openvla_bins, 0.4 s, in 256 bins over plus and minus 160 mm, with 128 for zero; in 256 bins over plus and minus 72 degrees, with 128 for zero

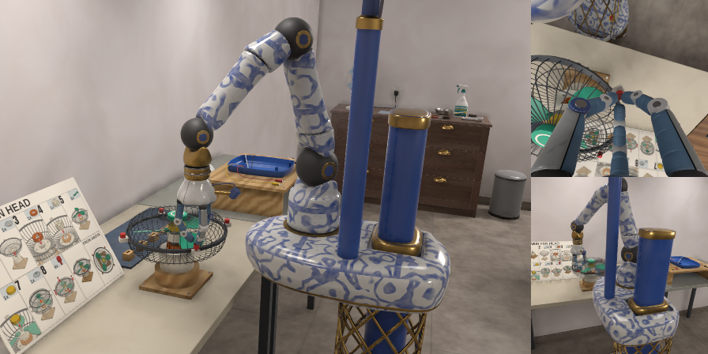R -165 143 1274, -4 96 29, -53 22 -82, 9, tips 0 -11 147, 10 6 147, -12 7 146. Base. Camera 682, 4 -96 -28

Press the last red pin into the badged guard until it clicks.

127 131 129 128 128 128 0 128 131 128 125 126 128 131 127 128 128 128 128
